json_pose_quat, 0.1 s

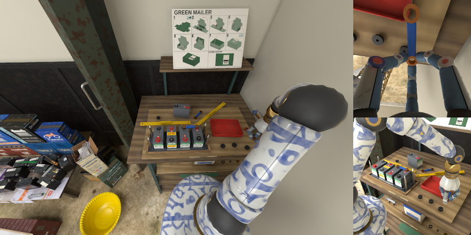R 396 -306 942, -1 2 -100, -36 -93 -1, 16, tips 0 -16 146, 14 8 145, -14 8 145. Base. Camera 19 148 1549, 67 -2 -74, -4 -100 0
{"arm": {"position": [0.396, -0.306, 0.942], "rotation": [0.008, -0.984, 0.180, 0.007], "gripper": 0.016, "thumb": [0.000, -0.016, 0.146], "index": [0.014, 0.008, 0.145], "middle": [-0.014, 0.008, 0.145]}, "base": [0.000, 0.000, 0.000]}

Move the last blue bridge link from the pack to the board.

{"arm": {"position": [0.398, -0.332, 0.899], "rotation": [0.000, -0.967, 0.253, 0.006], "gripper": 0.001, "thumb": [0.000, -0.007, 0.142], "index": [0.002, 0.002, 0.139], "middle": [-0.005, 0.001, 0.140]}}
